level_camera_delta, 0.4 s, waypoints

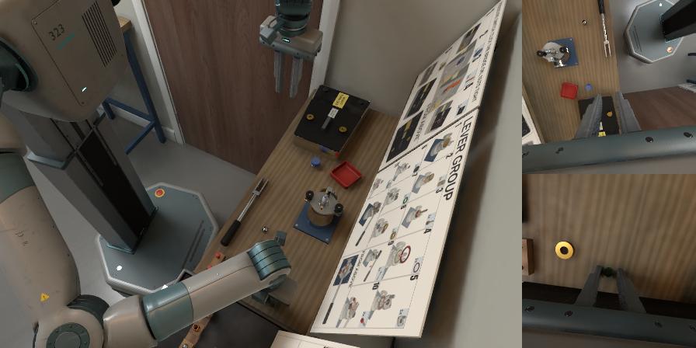R 14 889 222, 0 100 0, 88 0 -48, 31. L 64 586 653, 0 100 0, -88 0 48, 28. Base. Camera 903, 0 83 56, 100 0 0

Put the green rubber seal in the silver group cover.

R499500501500500500496 L500500500 B500500500
